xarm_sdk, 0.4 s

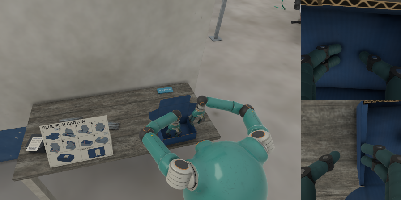R 466 -170 100, 1 1 -100, 10 99 1, 34, tips 0 -27 145, 12 24 146, -12 24 146. L 477 9 18, 2 -1 -100, 11 99 -1, 30, tips 0 22 144, 12 -23 145, -12 -26 146. Base. Camera -284 518 1236, 67 -28 -69, -37 -93 2
right.set_servo_cartesian([466.1, -169.5, 100.0, 179.3, 0.3, 174.2])
right.set_gripper_position(230)
right.move_thumb(0.0, -26.9, 145.4)
right.move_index(11.5, 24.4, 146.2)
right.move_middle(-11.5, 24.4, 146.3)
left.set_servo_cartesian([477.1, 8.7, 18.3, -179.4, 1.1, 173.9])
left.set_gripper_position(202)
left.move_thumb(0.0, 22.5, 143.8)
left.move_index(11.5, -23.3, 145.3)
left.move_middle(-11.5, -25.7, 145.6)
base.move(0.0, 0.0, 0.0)

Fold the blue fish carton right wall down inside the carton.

right.set_servo_cartesian([464.3, -172.4, 113.8, 180.4, 0.0, 174.0])
right.set_gripper_position(277)
right.move_thumb(0.0, -26.7, 145.0)
right.move_index(11.5, 30.8, 148.5)
right.move_middle(-11.5, 30.8, 148.6)
left.set_servo_cartesian([477.1, 11.0, 38.3, -179.7, 0.8, 174.1])
left.set_gripper_position(257)
left.move_thumb(0.0, 27.5, 145.5)
left.move_index(11.5, -26.7, 146.6)
left.move_middle(-11.5, -27.5, 146.3)
base.move(0.0, 0.1, 0.0)
